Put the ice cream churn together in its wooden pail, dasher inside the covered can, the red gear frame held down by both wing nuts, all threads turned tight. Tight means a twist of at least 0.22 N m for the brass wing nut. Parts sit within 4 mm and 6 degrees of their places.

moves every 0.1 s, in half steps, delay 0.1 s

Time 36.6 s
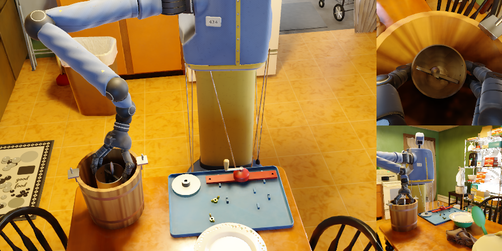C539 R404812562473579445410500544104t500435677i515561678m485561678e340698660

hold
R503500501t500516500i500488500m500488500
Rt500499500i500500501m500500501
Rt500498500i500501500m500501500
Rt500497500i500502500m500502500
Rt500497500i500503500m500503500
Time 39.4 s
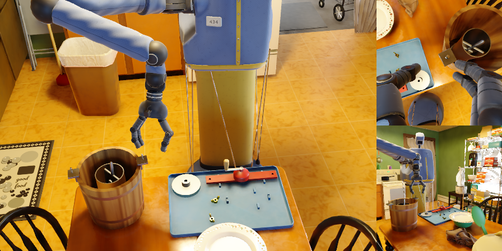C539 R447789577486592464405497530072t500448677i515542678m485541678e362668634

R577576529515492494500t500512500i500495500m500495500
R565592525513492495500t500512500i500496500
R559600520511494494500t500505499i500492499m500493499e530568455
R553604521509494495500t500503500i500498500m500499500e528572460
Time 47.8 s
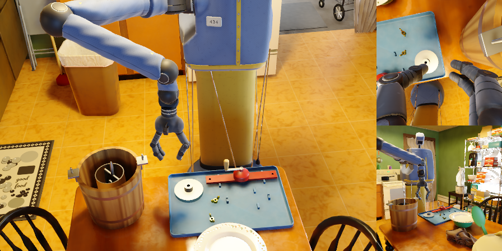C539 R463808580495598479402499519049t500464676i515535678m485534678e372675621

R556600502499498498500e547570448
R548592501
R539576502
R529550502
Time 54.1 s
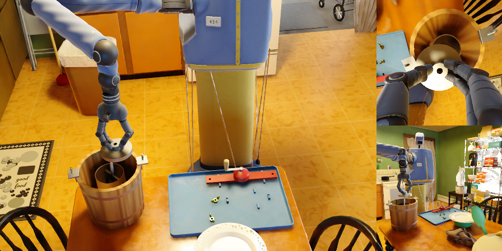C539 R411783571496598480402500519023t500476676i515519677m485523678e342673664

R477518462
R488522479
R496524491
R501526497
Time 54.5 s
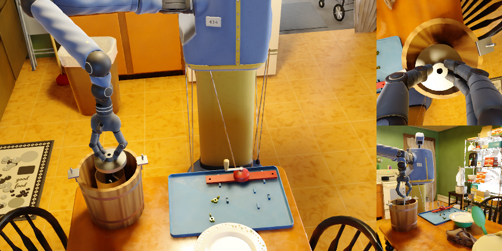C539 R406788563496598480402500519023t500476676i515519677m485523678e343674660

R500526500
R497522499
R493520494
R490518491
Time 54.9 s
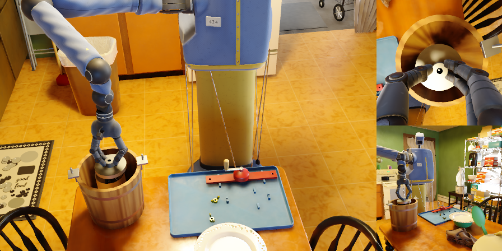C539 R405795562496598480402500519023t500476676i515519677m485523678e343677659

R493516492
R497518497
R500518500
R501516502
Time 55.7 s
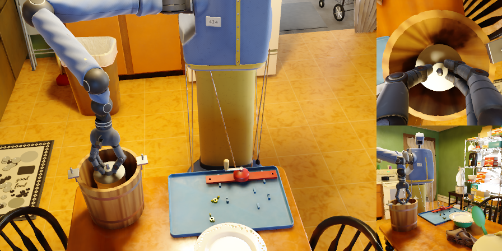C539 R403802561495598480402499519023t500476676i515519678m485523677e343683657

hold
R503500501t500519493i500486495m500483494
Rt500507498i500495498m500494498
Rt500499500i500501500m500501500
Rt500498500i500502500m500502500
Rt500497500i500503500m500503500
Rt500496500i500504500m500504501
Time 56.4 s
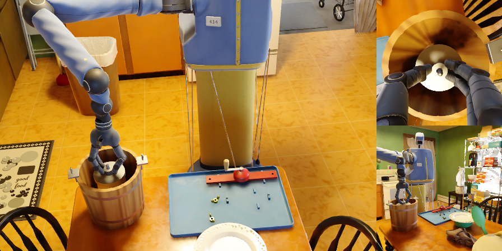C539 R403802560495598480402499519027t500473676i515521678m485524677e343683657

Rt500493500i500512500m500509501
Rt500495500i500510500m500510501
Rt500498500i500507500m500511501
Rm500509501
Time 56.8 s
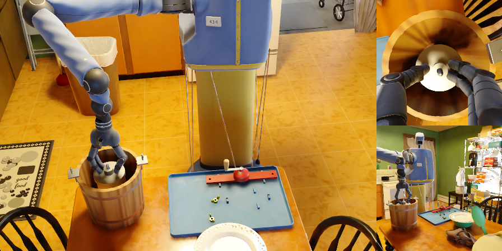C539 R403802560495598480402499519041t500467676i515531678m485529677e343683657

Rm500508502
hold
hold
R503488503
R503474503m500505502
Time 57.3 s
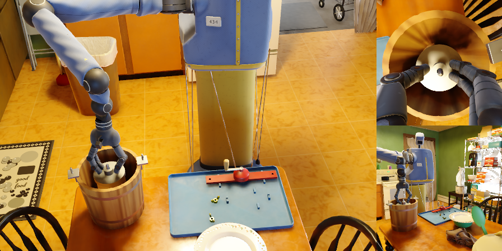C539 R403802560495598480402499519043t500467676i515532678m485534678e343683657

R515452505500502500500m500498500
R530438510t500494500i500506500m500500499
R555436516499506503500t500486500i500514500m500508499
R579442522499508503500t500481500i500519500m500515499e521468471
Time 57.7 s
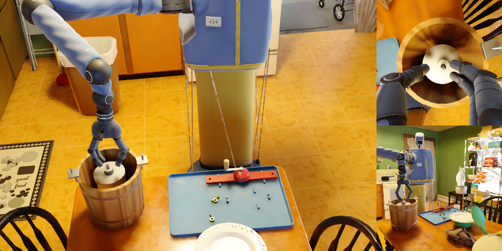C539 R407792562495598479402500521049t500464676i515534678m485537678e343680658

R598458527499510503500m500513500e534466453
R611472529499510503500m500508500e541470440
R615486532498512501500e551474432
R615494532498512501500e556474428
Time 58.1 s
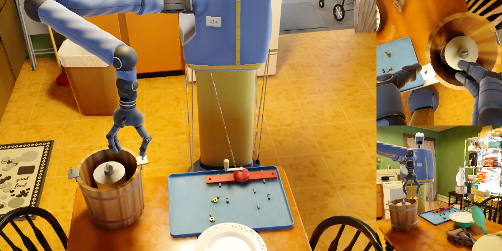C539 R429784567492597478404498528080t500448676i515551678m485551678e351673648

R615506533498510501500
R615516532498510501500
R613526532498512501500e582498411
R613532532498512501500e592498410
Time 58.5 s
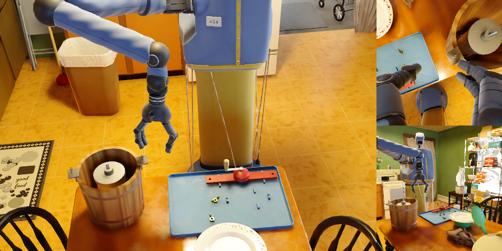C539 R453787573489596476407498537081t500448676i515551678m485551678e365668630

R613536532498510501500
R609538529498510501500
R610540531498510501500
R610540531498510501500e618520421
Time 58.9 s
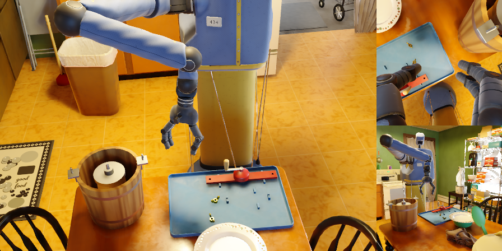C539 R476795579485596476411498545081t500448676i515551678m485551678e389669609

R608538532498510501500e623520430
R608538532496510500500e628530437
R610540531496510500500e633534444
R610540531496512501500
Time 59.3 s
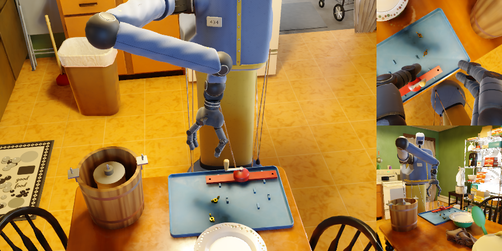C539 R500804585483595474414499552081t500448676i515551678m485551678e417673593

R610540531496512501500
R608540532496510500500e636536470
R596546528496508500500e634508481
R582554525498506501500e624508489
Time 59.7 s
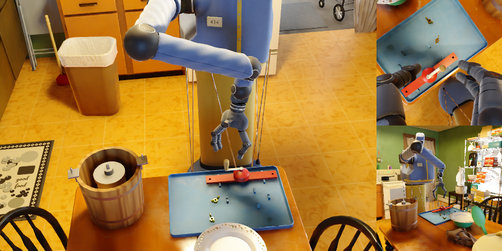C539 R523814591480594473419499559081t500448676i515551678m485551678e449680583

R560558518498504501500e601506496
R539562513499504498500e587494504
R517550506499502498500e562482506
R505532502e527494503
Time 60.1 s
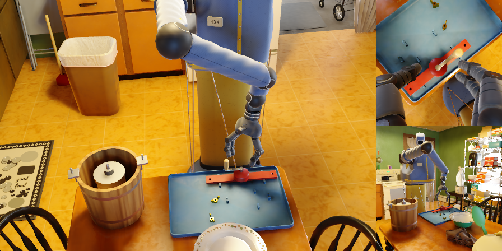C539 R534827594478594473421500562081t500448676i515551678m485551678e475680582

R501516502e502504499
hold
hold
hold
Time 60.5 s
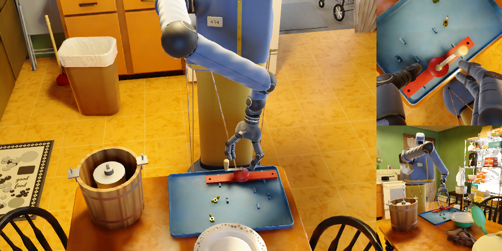C539 R534830594479594473421500562081t500448676i515551678m485551678e480679583

R503508501
R503520501
R502538499
R501552497
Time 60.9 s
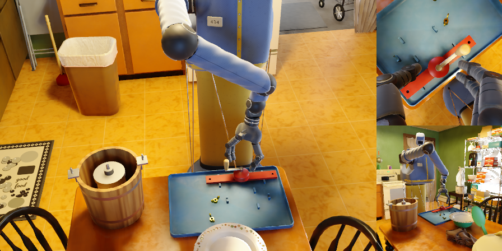C539 R534834594479594473421500562081t500448676i515551678m485551678e480681582

R502554499
R503550501t500505500i500496500m500496500
R503536503i500495500m500495500
R503520503t500505500i500495500m500495500
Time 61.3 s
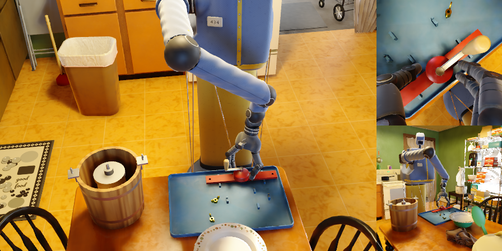C539 R534845594479594473421500562078t500450676i515550678m485550678e481691581

R501508502t500505500i500495500m500495500
Rt500505500i500495500m500495500
Rt500505500i500495500m500495500
Rt500505500i500495500m500495500
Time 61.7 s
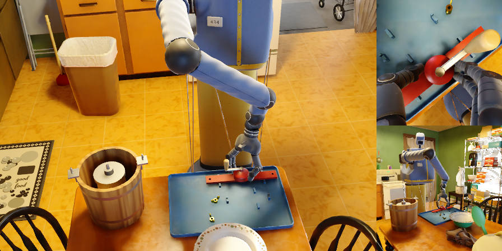C539 R534847594479594473421500562066t500456676i515544678m485544678e482694581

Rt500505500i500495500m500495500
Rt500499500i500495500m500499500
Rt500499500i500495500
Rt500505499i500497499m500496499
Rt500518497i500490498m500488498
Rt500527493i500482496m500480496
Rt500529492i500480495m500478495
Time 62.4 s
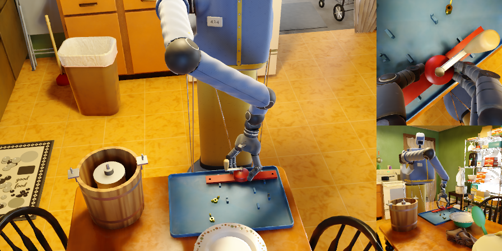C539 R534847594479594473421500562058t500459676i515538678m485541678e481694581

Rt500529492i500478495m500477495
hold
R501492504
R501486502e498488501
R493472498e487474500
R482454498e475460501
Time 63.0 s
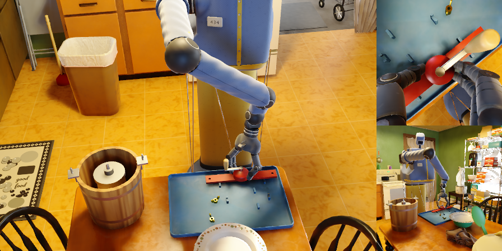C539 R534846594479594473421500561057t500460676i515538678m485540678e481693581

R466434496
R453422494500498500500
R437416492
R426414490501498502500
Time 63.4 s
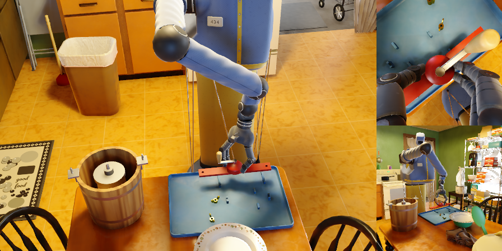C539 R525833592480594472421501561057t500460676i515538678m485540678e472682582

R422412487501498502500e403420521
R422410487501496502500e400418529
R423412488e396424535
R423412488501498502500e394428542
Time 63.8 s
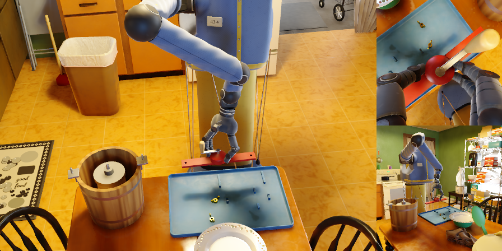C539 R508815589480594472419500559057t500460676i515538678m485540678e452664586

R420410487e391428550
R420412487498498501500e389432557
R420414485498496501500e385440565
R420420487e387450568
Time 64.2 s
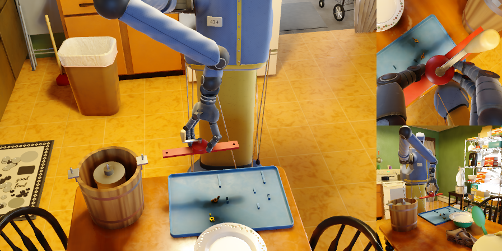C539 R490797586481594471418501557057t500460676i515538678m485540678e428648597

R413428486501498502500e387458575
R409440485501498502500e385472575
R402456484501496502500e384488578
R397468481e382504579
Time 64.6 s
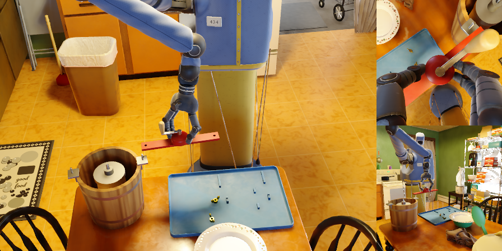C539 R470783583482594471417501555057t500460676i515538678m485540678e403639613

R395478482498498501500e385516582
R393484483498496501500e389526585
R391486483499496503500e392530588
R389488482499496503500e399536589
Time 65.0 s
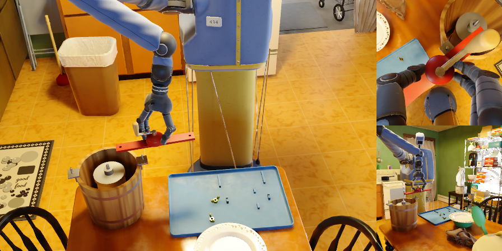C539 R446780579483594471415501553057t500460676i515538678m485540678e378641631

R390492481e407540588
R391494483499496503500e414544588
R394496485e425544584
R398496485498498501500e432548581
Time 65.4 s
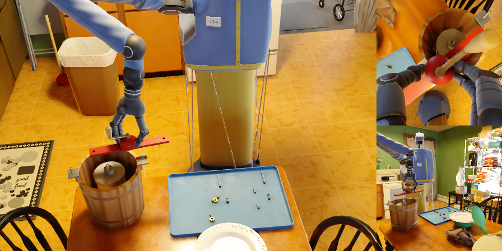C539 R421780574483594470413500550057t500460676i515538678m485540678e358649650

R415496485498498501500e438566568
R434494489499498503500e447578552
R457496495e464562535
R475494497e477540524
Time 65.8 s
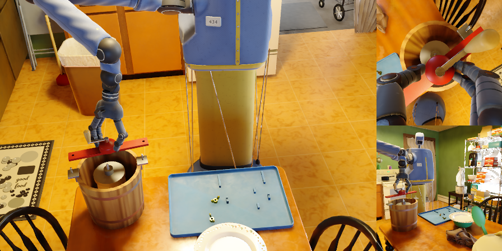C539 R403781571484594470412501548057t500460676i515538678m485540678e344662665

R492492501e488520513
R501492502e494508507
Re497504503
hold
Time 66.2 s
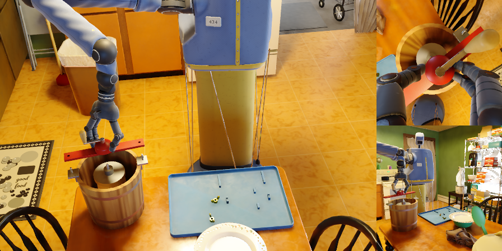C539 R401781571484594470412500548057t500460676i515538678m485540678e342667668

R503494501
R505494496
R508494486e497518493
R511496472497500499500e499528485
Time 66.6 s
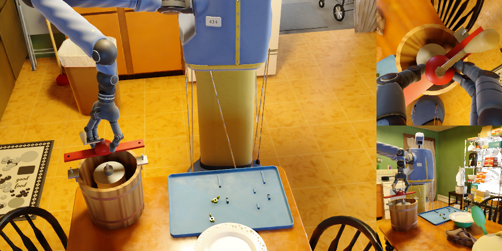C539 R401781570483594470413500548057t500460676i515538678m485540678e342667667

R513500465
R513502465497500499500
R512504474
R508508488
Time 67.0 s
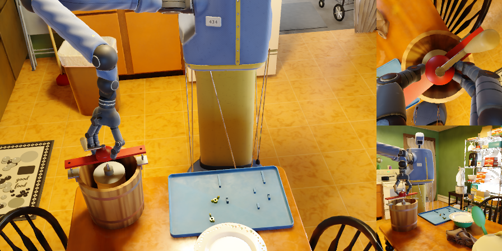C539 R403783562484594469413501549057t500460676i515538678m485540678e344669662

R506510498
R503514503
R501516504e491528504
R501518502e489538504
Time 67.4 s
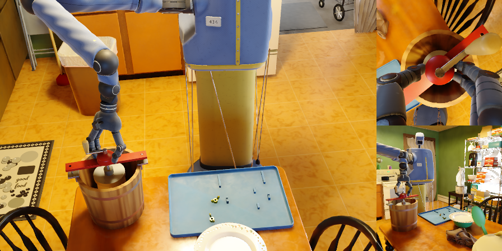C539 R404787561484594468413501548057t500460676i515538678m485540678e345671659

R501522502499500498500
R500520500
R500520500
R501518502
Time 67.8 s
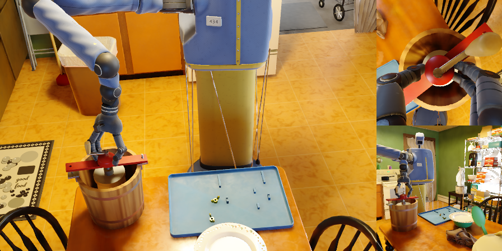C539 R404789561483593468412501548056t500460677i515537677m485538678e344675659

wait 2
R499514503
R501510502
R501502504499500498500
R503494503
